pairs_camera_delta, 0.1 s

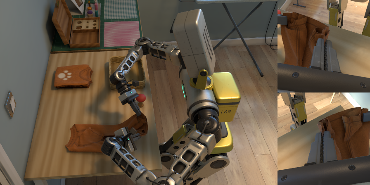R 0 103 1495, 52 85 -4, -41 21 -89, 3. L -7 206 1398, 53 -7 84, 40 90 -18, 3. Base. Camera 1271, 0 -69 -72

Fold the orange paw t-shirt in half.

R: position x=-13 y=-9 z=-8 rotation rx=-3.0 ry=+6.5 rz=-0.6 grip=+2 | L: position x=-12 y=-8 z=-9 rotation rx=+2.5 ry=+1.2 rz=-6.0 grip=+2
